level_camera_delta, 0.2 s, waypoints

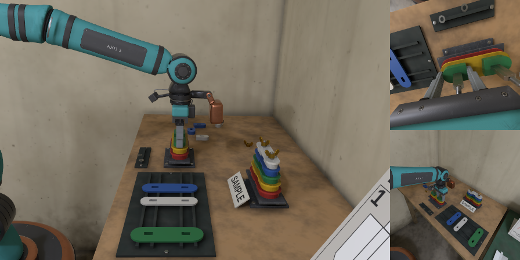R -36 383 994, 0 100 0, -4 0 100, 55. Camera 465, 1 33 94, 100 -3 0

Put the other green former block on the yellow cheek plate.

R500500500500500500508
